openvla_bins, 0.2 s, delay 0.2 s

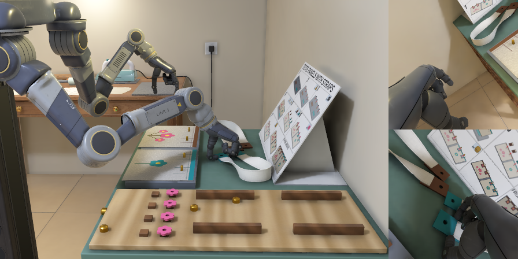R 92 95 1264, 1 95 30, 96 -10 26, 20, tips 17 22 107, 17 70 108, 6 44 68, -10 41 60, -21 40 54. L -113 -156 1632, 2 95 30, -100 0 5, 46, tips 15 -5 124, 15 -89 125, 6 -44 74, -10 -40 66, -21 -39 59. Base. Camera 473, -1 -95 -30

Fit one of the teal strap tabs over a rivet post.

125 109 117 128 116 125 14 128 128 128 128 128 128 128 128 127 128 128 128 128 129 127 128 128 128 128 128 128 123 128 128 128 128 128 128 128 128 128 128 128 128 128 128 128 128 128 128
